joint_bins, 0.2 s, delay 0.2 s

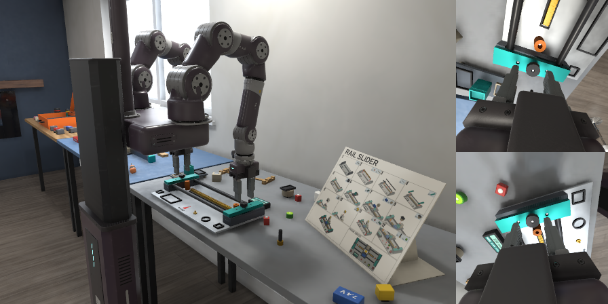R joints -4 37 52 105 -2 -14 102, 284 -172 102, 0 1 -100, -99 11 0, 43. L joints 17 35 57 98 1 -10 -101, 286 260 96, -1 0 -100, -99 -13 1, 48. Torso joints 879. Base. Camera -498 -1096 567, 59 77 -24, 79 -61 -1

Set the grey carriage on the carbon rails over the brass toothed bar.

151 97 117 146 114 152 101 117 143 142 108 108 121 151 160 141 128 128 128 128
